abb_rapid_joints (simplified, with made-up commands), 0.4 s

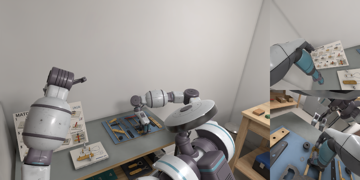R joints 137 49 -101 103 132 -99 -110, 606 -206 15, -3 1 -100, -96 27 3, 8, tips 24 37 133, 27 78 135, 8 54 92. L joints 145 68 -54 106 82 -97 38, 659 397 449, 24 -8 -97, -97 -4 -24, 119, tips 22 14 152, 30 -130 154, 6 -130 154. Torso joints 268. Base. Camera -163 690 884, 64 -65 -40, -70 -71 3
T_ROB_R: MoveAbsJ [136.6,49.1,-101.2,103.0,131.9,-99.0,-110.1], v10, fine, tool0;
T_ROB_R: g_MoveTo 8.4;
T_ROB_R: Set_thumb [24.3,37.2,133.3];
T_ROB_R: Set_index [26.8,77.6,134.9];
T_ROB_R: Set_middle [8.3,54.3,92.3];
T_ROB_L: MoveAbsJ [144.5,67.6,-53.7,105.6,81.7,-96.7,38.1], v10, fine, tool0;
T_ROB_L: g_MoveTo 119.0;
T_ROB_L: Set_thumb [21.5,13.7,151.9];
T_ROB_L: Set_index [29.9,-129.6,153.6];
T_ROB_L: Set_middle [5.8,-130.1,154.5];
Set_torso [268.4];
Set_base [0.0,0.0,0.0];

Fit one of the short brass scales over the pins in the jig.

T_ROB_R: MoveAbsJ [136.6,49.2,-101.1,103.0,131.8,-99.0,-110.2], v10, fine, tool0;
T_ROB_R: g_MoveTo 4.6;
T_ROB_R: Set_thumb [24.2,39.7,131.8];
T_ROB_R: Set_index [26.4,74.6,134.3];
T_ROB_R: Set_middle [8.3,54.4,88.8];
Set_base [-0.1,-0.2,0.0];
